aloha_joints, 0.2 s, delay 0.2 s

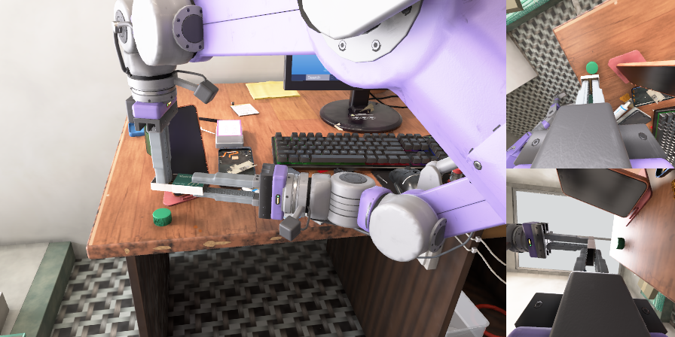R joints -32 73 127 94 41 -10, 580 411 85, 30 95 0, 0 0 -100, 14. L joints 25 55 96 3 83 48, 596 469 95, 0 0 -100, 96 -29 0, 7. Torso joints 288. Camera 7 416 437, 86 -14 -49, -15 -99 1
[0.435, 0.952, 1.671, 0.060, 1.450, 0.835, 0.08, -0.558, 1.268, 2.222, 1.633, 0.713, -0.175, 0.18, 0.288]

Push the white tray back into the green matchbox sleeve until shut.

[0.438, 0.944, 1.632, 0.060, 1.450, 0.832, 0.10, -0.558, 1.269, 2.222, 1.634, 0.714, -0.176, 0.15, 0.288]
